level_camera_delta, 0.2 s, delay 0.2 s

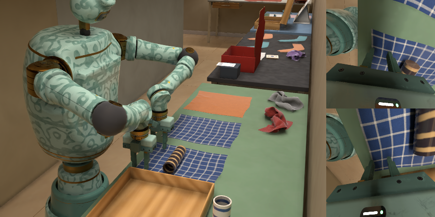R -85 691 1157, 0 100 1, 94 0 -35, 36. L -19 691 1315, 0 100 0, 93 0 -37, 36. Base. Camera 1512, 0 38 93, 100 0 0

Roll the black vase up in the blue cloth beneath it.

R500510500 L500511500500500500500 B500500500
